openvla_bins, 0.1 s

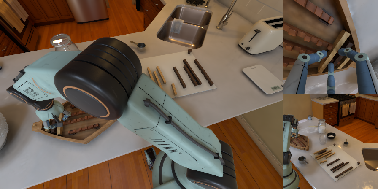R -413 123 562, -22 55 81, -94 11 -33, 37, tips 0 -19 146, 26 15 147, -26 16 147. Base. Camera 596, 0 -52 -86

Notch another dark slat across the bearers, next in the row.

129 122 120 128 128 128 66 128 128 128 128 128 128 128 128 128 128 128 128
